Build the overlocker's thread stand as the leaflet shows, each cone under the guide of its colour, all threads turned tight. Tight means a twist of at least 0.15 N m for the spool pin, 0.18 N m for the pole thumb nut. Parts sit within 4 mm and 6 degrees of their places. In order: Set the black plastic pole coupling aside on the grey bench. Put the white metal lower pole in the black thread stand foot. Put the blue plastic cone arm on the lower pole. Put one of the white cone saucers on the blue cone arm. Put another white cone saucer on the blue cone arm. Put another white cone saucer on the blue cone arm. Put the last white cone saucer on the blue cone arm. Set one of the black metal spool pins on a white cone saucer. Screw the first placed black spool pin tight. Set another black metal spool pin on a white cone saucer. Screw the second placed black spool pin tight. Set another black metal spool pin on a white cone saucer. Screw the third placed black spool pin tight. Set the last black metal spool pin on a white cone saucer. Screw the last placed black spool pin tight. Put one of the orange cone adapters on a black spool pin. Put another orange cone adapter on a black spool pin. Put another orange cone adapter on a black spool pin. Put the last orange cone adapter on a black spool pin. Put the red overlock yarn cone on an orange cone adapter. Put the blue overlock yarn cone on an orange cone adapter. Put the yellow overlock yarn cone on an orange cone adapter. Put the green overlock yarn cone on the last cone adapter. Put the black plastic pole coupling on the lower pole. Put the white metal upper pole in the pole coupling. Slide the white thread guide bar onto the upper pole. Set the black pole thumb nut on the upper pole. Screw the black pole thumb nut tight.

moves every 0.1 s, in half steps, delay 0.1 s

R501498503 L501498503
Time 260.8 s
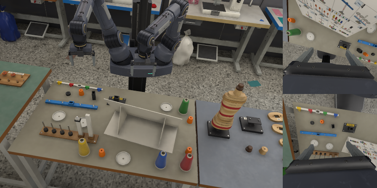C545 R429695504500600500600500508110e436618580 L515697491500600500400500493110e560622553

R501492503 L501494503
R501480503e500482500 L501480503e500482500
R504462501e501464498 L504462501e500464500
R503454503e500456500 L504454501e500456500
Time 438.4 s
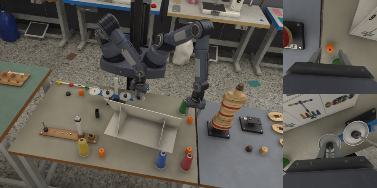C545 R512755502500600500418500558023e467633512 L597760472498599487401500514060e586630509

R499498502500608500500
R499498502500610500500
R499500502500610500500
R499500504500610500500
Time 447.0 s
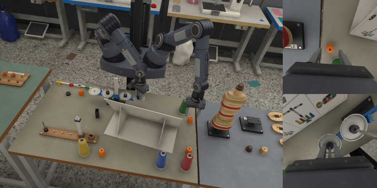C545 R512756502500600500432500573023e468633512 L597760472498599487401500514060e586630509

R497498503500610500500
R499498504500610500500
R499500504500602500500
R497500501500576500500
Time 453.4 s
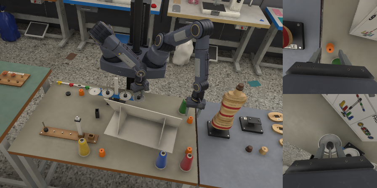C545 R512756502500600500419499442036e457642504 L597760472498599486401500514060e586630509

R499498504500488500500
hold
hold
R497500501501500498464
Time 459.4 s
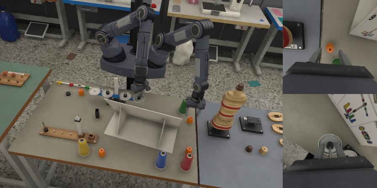C545 R512756502500600500422500438036e514635550 L597760472498599486401500514060e586630509

R499424502
R497404501
R494396500
R475420492500484500506
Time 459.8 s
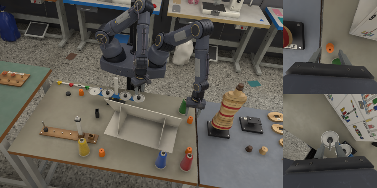C545 R512740502500600500422500438036e510626558 L597760472498599487401500514060e586630509

R444464478500452500500
R419494465500430500500
R410508461500424500500
R405510462500422500500
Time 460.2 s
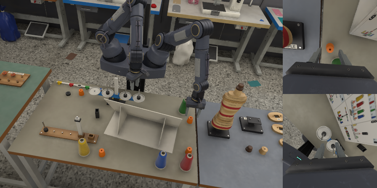C545 R502730498500600500444500417036e499618555 L597760472498599487401500514060e586630509

R407508463500422500500
R410508461500424500500
R410508461500424500500
R410508461498424499500
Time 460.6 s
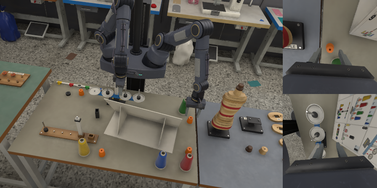C545 R482732489500600501500501400042e482615540 L597760472498599486401500514060e586630509

R407508463498422499500
R409510463499422502500
R410510461499424502500
R410508461500424500500
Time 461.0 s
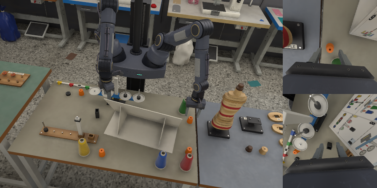C545 R462734480500600500555500417042e464615530 L597760472498599486401500514060e586630509

R407508463500422500500
R409508463500422500500
R409508463500424500500
R410508461498424499500
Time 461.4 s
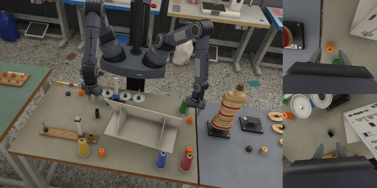C545 R442737471500600501592500461042e446619523 L597760472498599486401500514060e586630509

R412510462498424499500
R410510461500422500500
R410508461500422500500e441542481
R412508462500424500500
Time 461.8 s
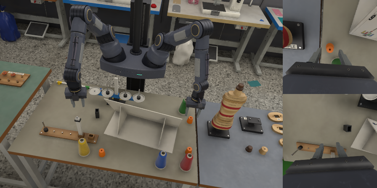C545 R422739462500600500598500519042e429627519 L597760472498599486401500514060e586630509

R412508462497424501500
R410510461497424501500
R409508463500422500500
R412508462500424500500
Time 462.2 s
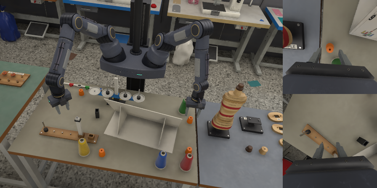C545 R402741453500600500572500570042e417637516 L597760472498599486401500514060e586630509

R410508461498422499500
R417514464498424499500
R430520470497428501500
R450526480499440502500
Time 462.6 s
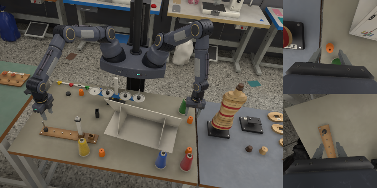C545 R383743444501600501522499598042e406653512 L597760472498599486401500514060e586630509

R476526490499460502500
R493520497497476501500
hold
R501500503
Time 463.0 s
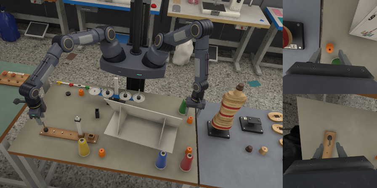C545 R376749441500600500489500599042e404664510 L597760472498599486401500514060e586630509

hold
hold
hold
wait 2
R504498501
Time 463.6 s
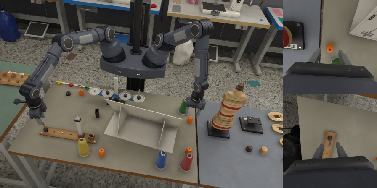C545 R376749441500600500488500599042e404664510 L597760472498599486401500514060e586630509

hold
hold
hold
R501512503
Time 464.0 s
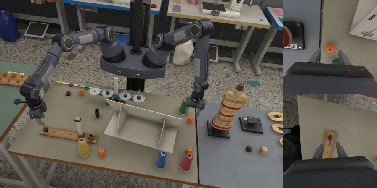C545 R377749441500600500488500599042e404664510 L597760472498599486401500514060e586630509

R501528503
R501550503
R499566502
R501570503
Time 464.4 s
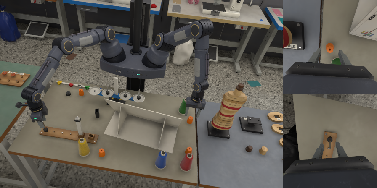C545 R377758441500600500488500599042e404667509 L597760472498599486401500514060e586630509

R501562503
R501544503
R499526502
R501512503
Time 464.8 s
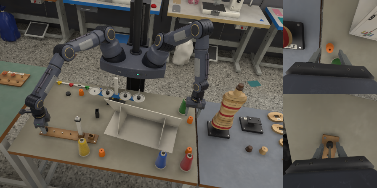C545 R377770441500600500488500599042e404677507 L597760472498599486401500514060e586630509

R501502503
hold
R499498502500500500460
R499498502500500500460
R501498503500500500460
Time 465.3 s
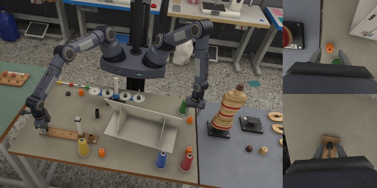C545 R377771441500600500488500599042e404679507 L597760472498599486401500514060e586630509

hold
hold
R501498503500500500473
hold
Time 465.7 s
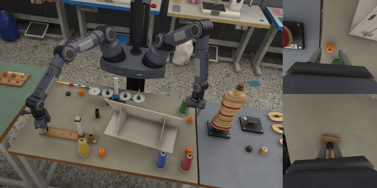C545 R377771441500600500488500599023e404678507 L597760472498599486401500514060e586630509

hold
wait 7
R499486502
R499474502
R501464503
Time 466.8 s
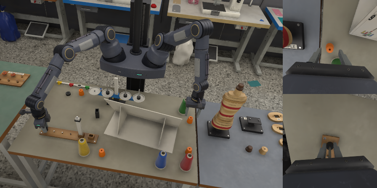C545 R377769441500600500488500599023e404678507 L597760472498599486401500514060e586630509

R505460504500498500500
R516456519500490500500
R530458538500482500500
R546468557500474500500
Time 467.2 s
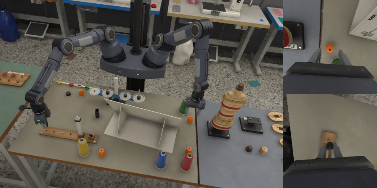C545 R379761444500600500483500599023e403668509 L597760472498599487401500514060e586630509

R557478568500466500500
R561484572501464498500
R561486572501464498500
R563486575503462499500
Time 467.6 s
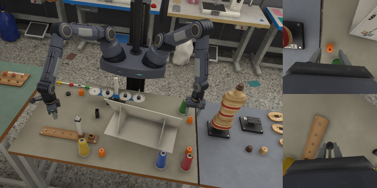C545 R391756458500600499459500591023e403650517 L597760472498599487401500514060e586630509

R560486571503464499500
R560486571500466500500
R561486572500464500500
R561486574501464498500
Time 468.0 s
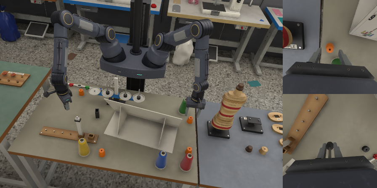C545 R404753474500600499436500577023e404637525 L597760472498599487401500514060e586630509

R560486571501464498500
R560486571500464500500
R561486572500464500500
R559486573502464501500
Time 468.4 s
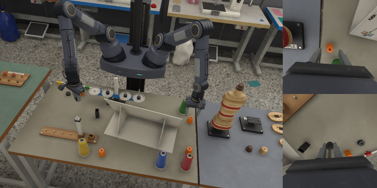C545 R418750489500600499417500556023e407628532 L597760472498599487401500514060e586630509

R561486574502464501500
R560486571501464498500
R558488569501466498500
R550498559500468500500
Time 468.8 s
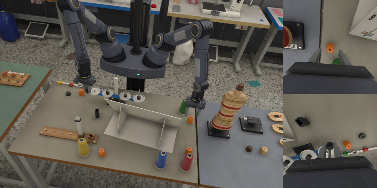C545 R431747505500600500405500532023e412621537 L597760472498599486401500514060e586630509

R540510551500468500500e526492489
R522520531501476498500e521504476
R508522512501486498500e510512474
R501514503500494500500e502510484
